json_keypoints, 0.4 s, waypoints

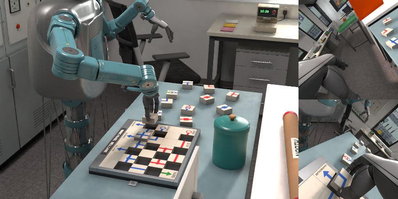R 399 -313 78, 0 0 -100, 17 99 0, 44, tips 15 16 124, 20 75 125, 4 76 125. L 361 421 182, 0 0 -100, -97 -26 0, 96, tips 15 12 123, 21 -106 124, 4 -106 125. Base. Camera 579 -1830 789, -11 91 -39, 99 12 1
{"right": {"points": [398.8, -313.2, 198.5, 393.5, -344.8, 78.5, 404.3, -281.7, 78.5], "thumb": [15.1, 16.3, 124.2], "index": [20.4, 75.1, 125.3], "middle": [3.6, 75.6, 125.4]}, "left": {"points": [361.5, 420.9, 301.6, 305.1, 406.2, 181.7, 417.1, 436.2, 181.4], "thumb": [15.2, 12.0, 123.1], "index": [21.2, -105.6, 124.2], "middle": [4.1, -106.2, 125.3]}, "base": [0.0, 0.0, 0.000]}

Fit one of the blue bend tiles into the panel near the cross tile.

{"right": {"points": [400.8, -310.7, 178.9, 397.6, -333.8, 58.7, 405.9, -285.5, 59.2], "thumb": [17.9, 50.0, 114.4], "index": [20.0, 51.6, 119.3], "middle": [4.1, 63.0, 122.0]}, "left": {"points": [361.5, 420.8, 301.7, 305.1, 406.2, 181.8, 417.1, 436.2, 181.5]}, "base": [0.0, 0.1, 0.000]}
